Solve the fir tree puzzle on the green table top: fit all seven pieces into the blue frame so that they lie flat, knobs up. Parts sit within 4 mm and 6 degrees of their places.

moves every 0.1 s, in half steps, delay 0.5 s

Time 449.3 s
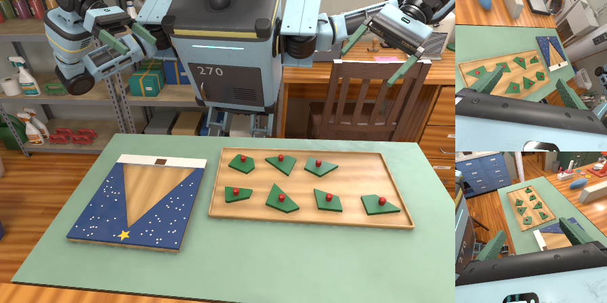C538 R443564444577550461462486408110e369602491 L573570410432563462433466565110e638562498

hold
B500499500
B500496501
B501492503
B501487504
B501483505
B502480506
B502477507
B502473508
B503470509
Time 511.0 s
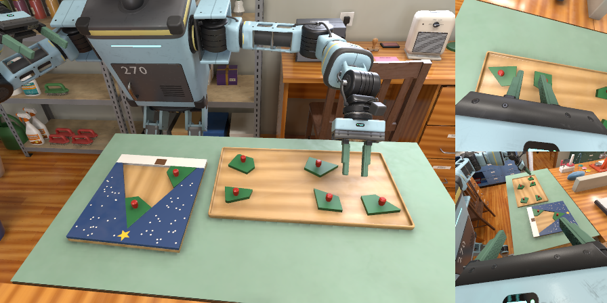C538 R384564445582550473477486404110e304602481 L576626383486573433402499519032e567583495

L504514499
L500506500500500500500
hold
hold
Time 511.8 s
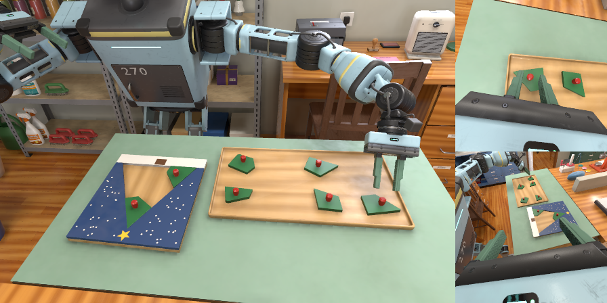C538 R384564445582550473477486404110e304602480 L590634380482572433403500526032e563586484

L497528490
L494534489
L496530488
L497522492
L497514494
L500508498
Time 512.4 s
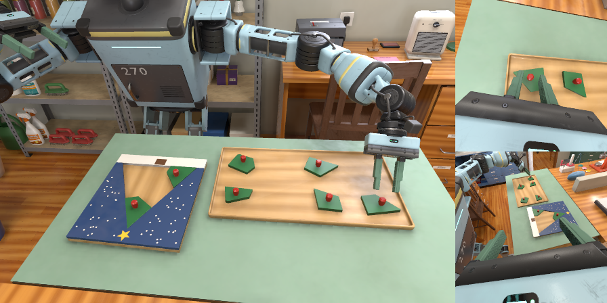C538 R384564445582550473477486404110e304602480 L589637379481572433404500527032e562588482

L500504498
hold
hold
L500500500500502500468
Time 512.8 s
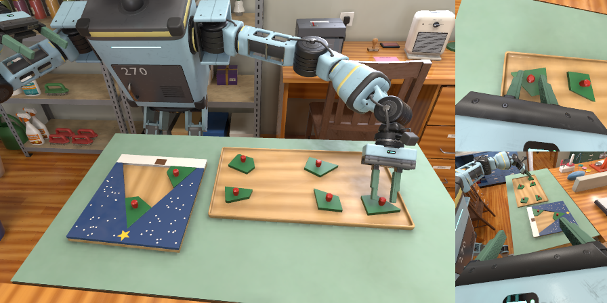C538 R384564445582550473477486404110e304602480 L589642377481572433404500527032e560590479

hold
hold
hold
L500498500
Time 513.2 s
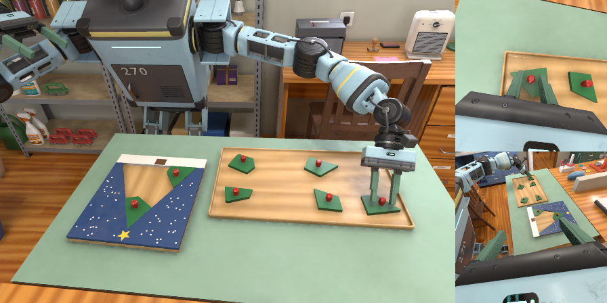C538 R384564445582550473477486404110e304602480 L589642377481572433404500527032e560590479

L500490500
L500478500
L500466500
L500458500
L500462500
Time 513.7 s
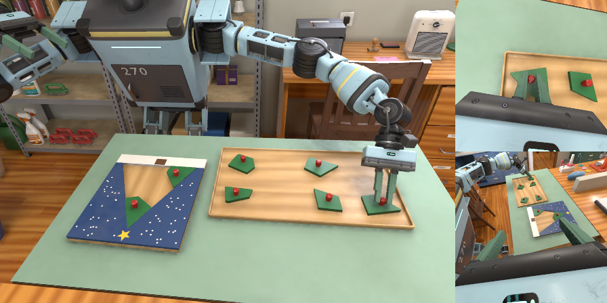C538 R384564445582550473477486404110e304602480 L589642377481572433404500528015e560590478

L500474500
L500486500
hold
hold
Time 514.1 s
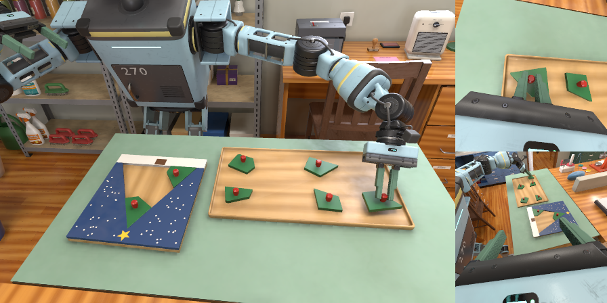C538 R384564445582550473477486404110e304602480 L589636377481572433404500528015e560588480

hold
L484488500500496500500
L462478503500494500500
L441480508500490500500
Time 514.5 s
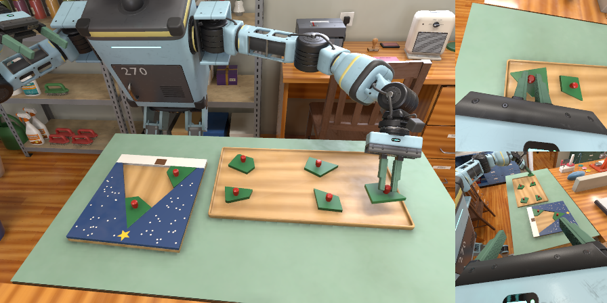C538 R384564445582550473477486404110e304602480 L589632377481572433404500528015e561586480

L422488508500488500500
L406494509500486500500
L396500510500484502500
L394500510500484502500
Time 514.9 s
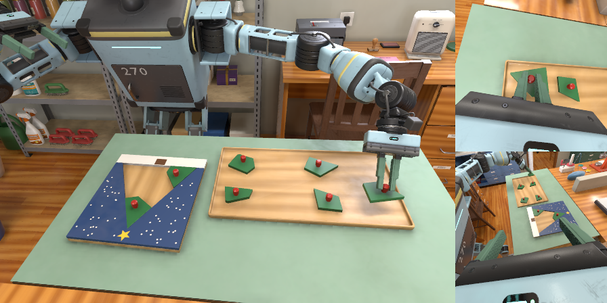C538 R384564445582550473477486404110e304602480 L583629377483572433403500524015e563585484

L392500510500482502500
L392500510500480502500
L392500510500480502500e495494476
L394500510502480500500
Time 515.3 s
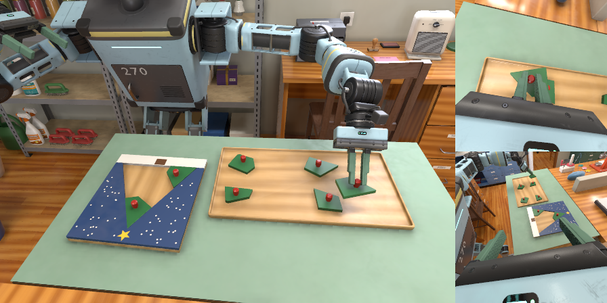C538 R384564445582550473477486404110e304602480 L565628379490572432401500514015e567584494

L394498510502480500500
L394502510500478500500
L396500510500478500500
L394500510500478502500e460498427
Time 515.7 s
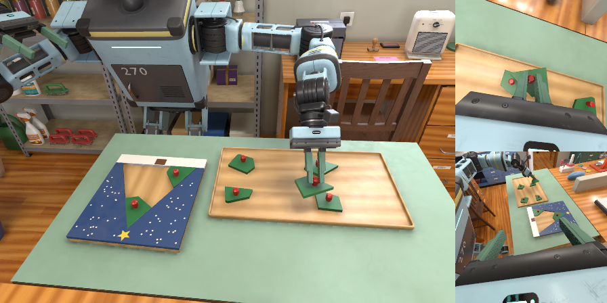C538 R384564445582550473477486404110e304602480 L542628382500572431400499500015e566583492

L394500510500480502500e451494422
L394500510500480500500e443496419
L397500512502478500500e430498415
L395500512502480500500e420500416
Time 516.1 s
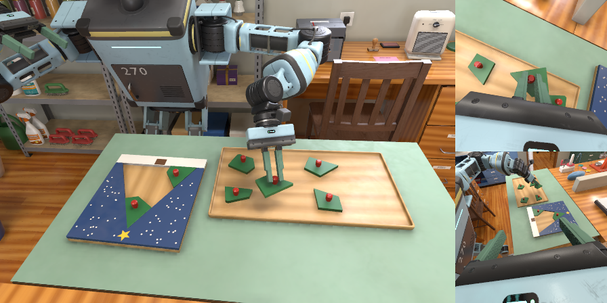C538 R384564445582550473477486404110e304602480 L519627384511573432401500484015e561583481

L394500510500480500500e410500419
L392500510500480500500e403500424
L394500510500482500500e398504433
L394500510500484500500e396504443
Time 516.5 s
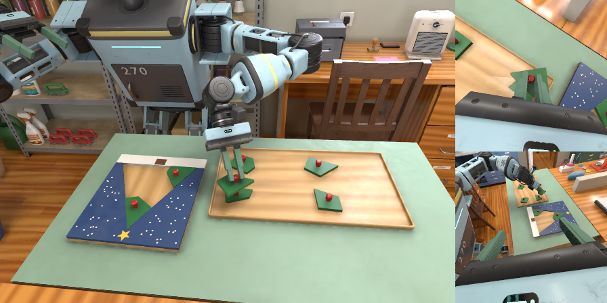C538 R384564445582550473477486404110e304602480 L495628387521573435405499469015e549582463

L395506512500484500500e393506452
L405516511500486500500e398508463
L422532508500488500500e416502475
L456536504e448500487
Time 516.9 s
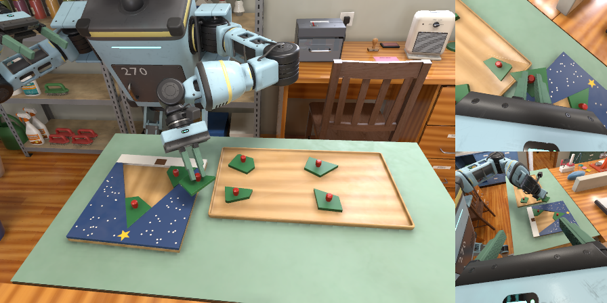C538 R384564445582550473477486404110e304602480 L472628389530573439411499455015e528583447

L484536502e477508495
L500526500
L502516500
L500508500
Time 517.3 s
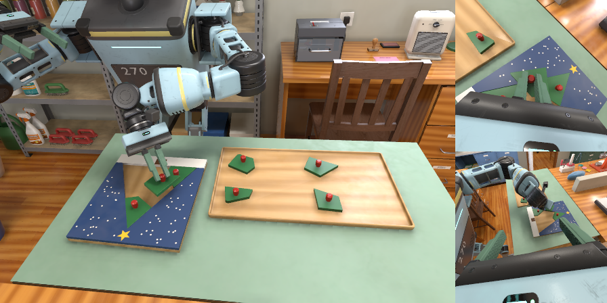C538 R384564445582550473477486404110e304602480 L451631391537573443416500445015e506584438

hold
hold
L500500500500498500500
hold
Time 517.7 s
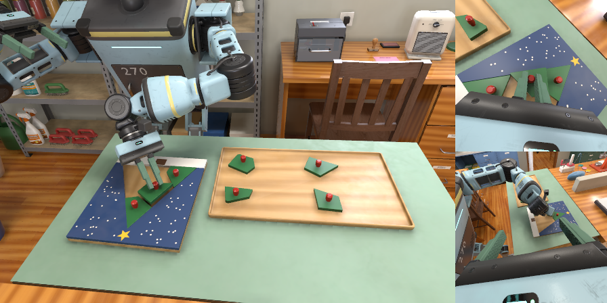C538 R384564445582550473477486404110e304602480 L449637391537573443417499445015e503585438

L500500500
hold
hold
L500502500
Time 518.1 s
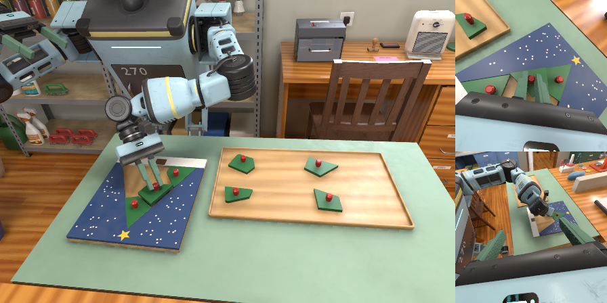C538 R384564445582550473477486404110e304602480 L449638391537573443417499445015e503586438

L500506500
L500510500
L500510500
L500510500
L500510498
L502508498
hold
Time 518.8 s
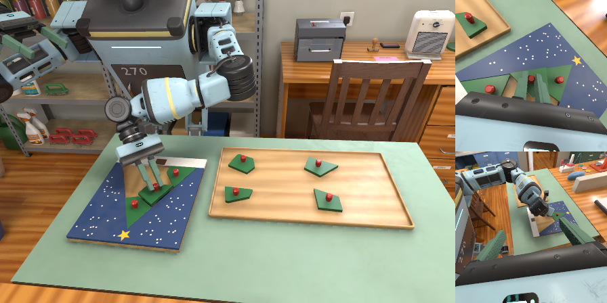C538 R384564445582550473477486404110e304602480 L449639391537573443417499444015e503586438

hold
L500502500
L500500500502500500517
hold
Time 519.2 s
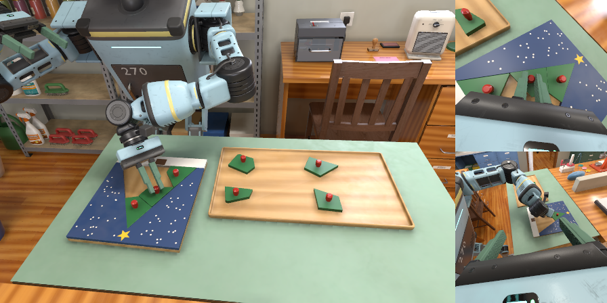C538 R384564445582550473477486404110e304602480 L449641391538573443417499444015e503587438

hold
hold
L500496500
L500484500
L500468500
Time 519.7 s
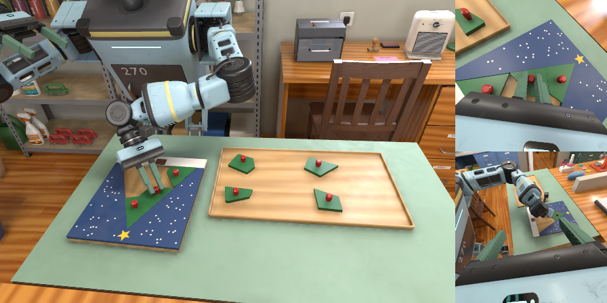C538 R384564445582550473477486404110e304602480 L449641391538574444417500444032e503587438

L506448503
L515436508500500502500e523460505
L544444526e550448513
L574464543502498502500e576454524
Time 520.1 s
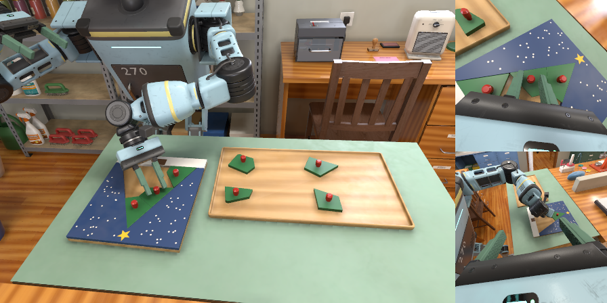C538 R384564445582550473477486404110e304602480 L449639391538574444417500444032e503586438

L590482551
L592492554502498502500
L592500556504498501500
L592502556504496501500
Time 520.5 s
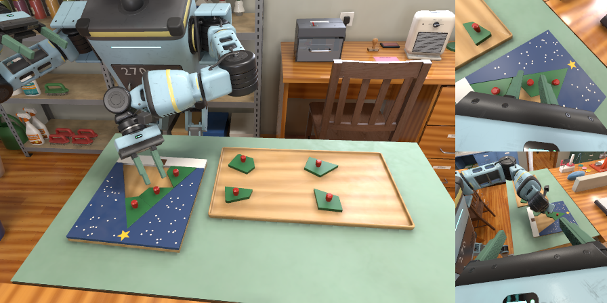C538 R384564445582550473477486404110e304602480 L452628393537574444417499445032e509578439

L592504554
L594508554504498501500e586506571
L592514554504498501500e583506580
L584518551
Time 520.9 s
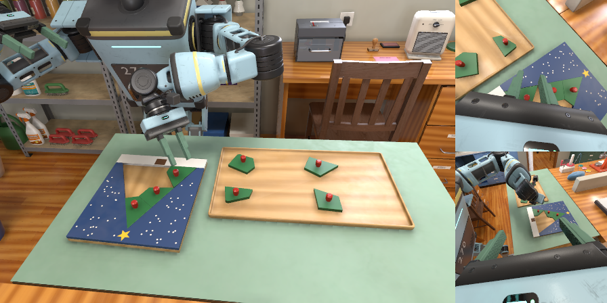C538 R384564445582550473477486404110e304602480 L471624404536575445417499444032e529576448

L568526541502498500500
L551536532
L528532516
L511524507
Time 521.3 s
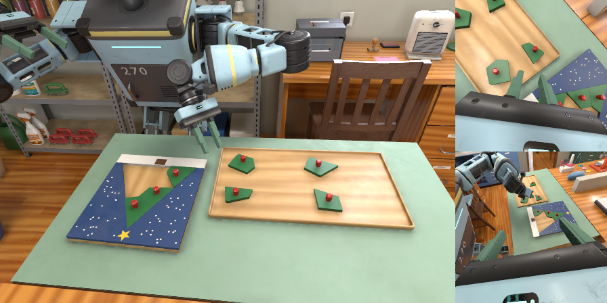C538 R384564445582550473477486404110e304602480 L494626417536577447418499442032e549577463

L502512502
L500504500
L500502500500500502500
hold
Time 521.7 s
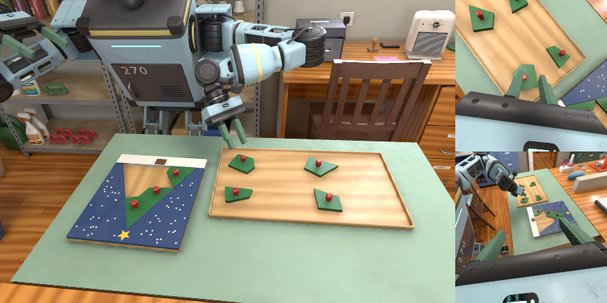C538 R384564445582550473477486404110e304602480 L505632424537577448419500442032e558581476

hold
hold
hold
L504514497
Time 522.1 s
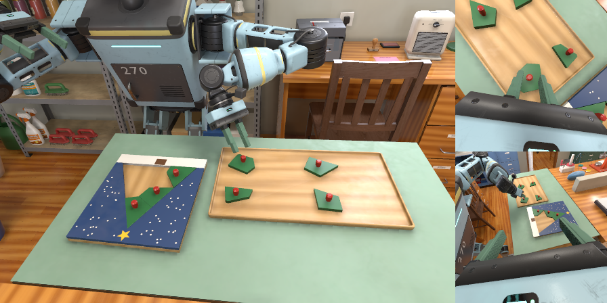C538 R384564445582550473477486404110e304602480 L506634425537577448419500442032e559582476

L505528493500498500500
L507530493
L505528493
L503522496
L502514498
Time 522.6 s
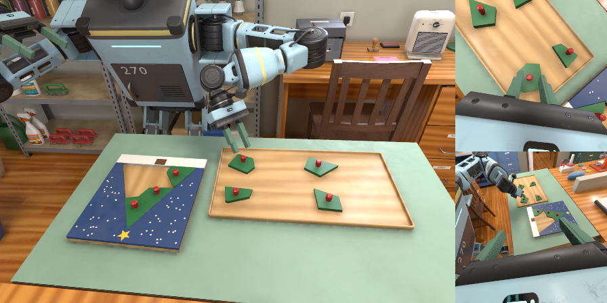C538 R384564445582550473477486404110e304602480 L506635424536578448419499442032e559582476

L502508498
hold
L500502500
L500502500500500500468
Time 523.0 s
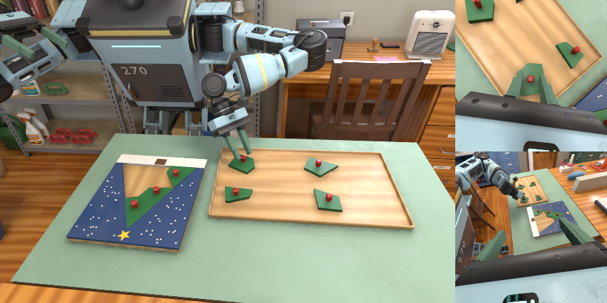C538 R384564445582550473477486404110e304602480 L507641423537578449419499441032e558584476

hold
hold
hold
L500498500
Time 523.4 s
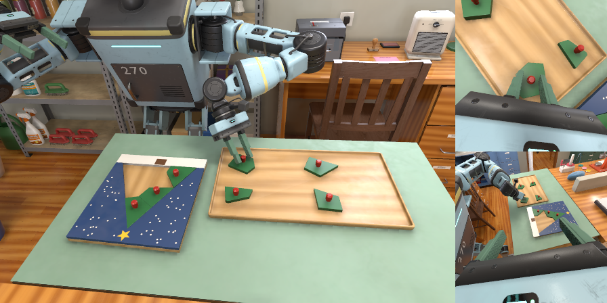C538 R384564445582550473477486404110e304602480 L508643423537578449419499441032e558585476

L500488500
L500476500
L500466500
L500460500e504480503
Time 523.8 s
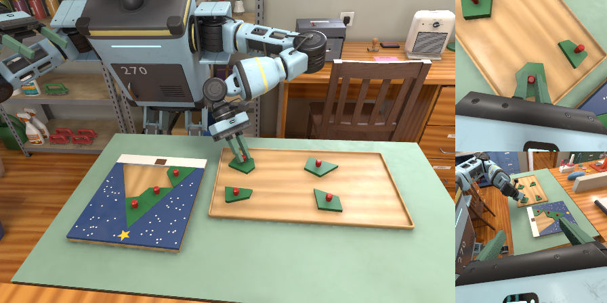C538 R384564445582550473477486404110e304602480 L508643423537578449419499441015e558585476

L500464500
L500474500
L500484498
hold
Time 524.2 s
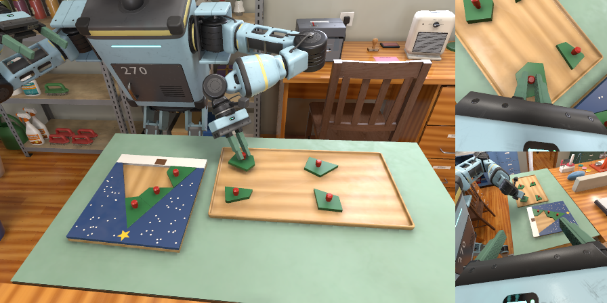C538 R384564445582550473477486404110e304602480 L508638423537578449419499441015e559583477

hold
hold
L487488496500504500500
L468476490500508500500
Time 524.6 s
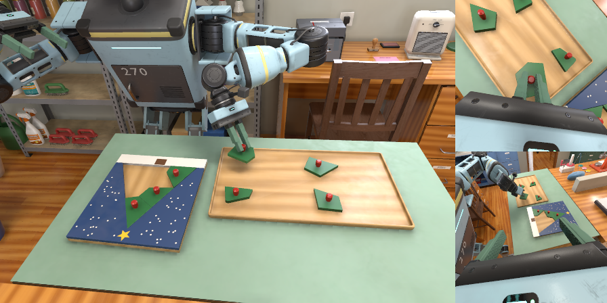C538 R384564445582550473477486404110e304602480 L507632423537578449419499441015e559581477

L443478481500512500500
L424486474500516500500
L411494470500522500500e445486435
L403498467500526500500e441486435
L399502467500526500500e435494436
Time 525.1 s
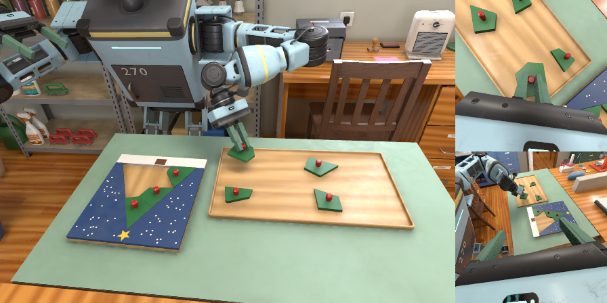C538 R384564445582550473477486404110e304603480 L506631422536578448418499443015e558580475

L399502467500528500500e436498444
L399498467500528500500e435494450
L399500467500528500500e433496454
L401502469500528500500e434500460
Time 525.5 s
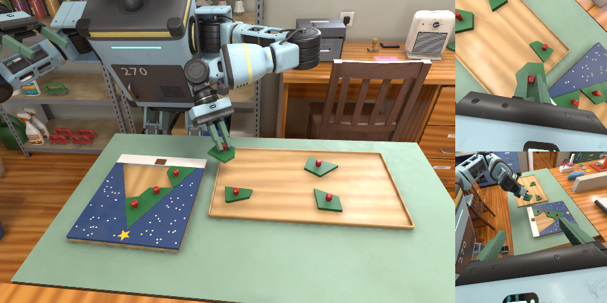C538 R384564445582550473477486404110e304602480 L488628416528578444411499455015e546577460

L399500467500528502500e433500465
L399504467498526502500e433498469
L405510468498522500500
L426524476500518500500
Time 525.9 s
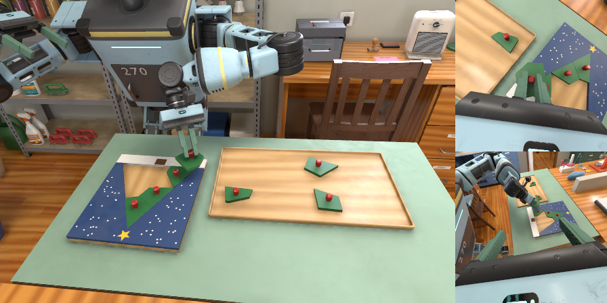C538 R384564445582550473477486404110e304602480 L466628409517578440404500474015e531576449

L447536483500512502500
L473536492498506502500
L492530499
L502520500
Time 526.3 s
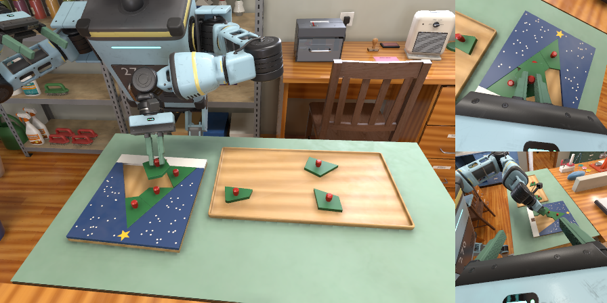C538 R384564445582550473477486404110e304602480 L444629402504578437400500493015e515576441

L502512500
hold
hold
hold
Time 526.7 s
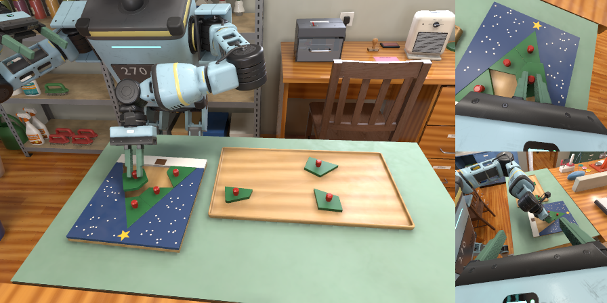C538 R384564445582550473477486404110e304602480 L434636399499578437400500501015e510581439

hold
hold
hold
hold
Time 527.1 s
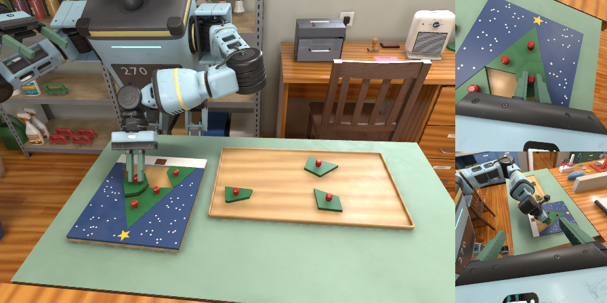C538 R384564445582550473477486404110e304602480 L434638399499578437400499501015e510582439

L500502502
L500506502502502500500
L500510502
L500510500
L500508500
L498506498
L497506496
L499506494
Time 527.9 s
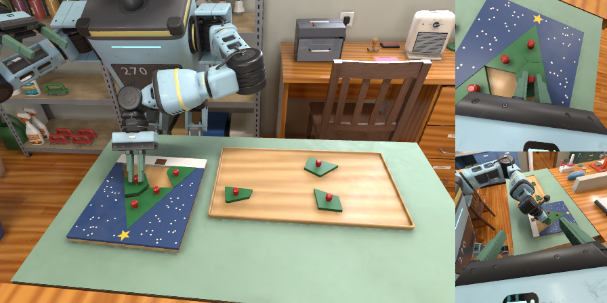C538 R384564445582550473477486404110e304602480 L434639399499578438400500502015e510583439

hold
hold
L500502500
L500502500500500500517
